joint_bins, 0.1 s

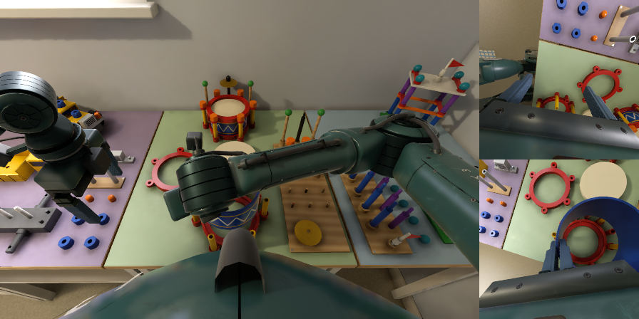R joints 74 7 -90 120 46 -93 82, 346 86 157, 44 23 -87, 46 -89 0, 5. L joints 77 71 -76 130 88 -93 -31, 343 269 185, 1 -1 -100, 100 0 1, 100. Torso joints 367. Base. Head 0 48. Camera 108 0 545, 67 0 -74, 0 -100 0

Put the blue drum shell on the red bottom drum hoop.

121 129 120 124 118 135 128 0 128 128 128 128 128 128 128 232 128 128 128 128 128 128
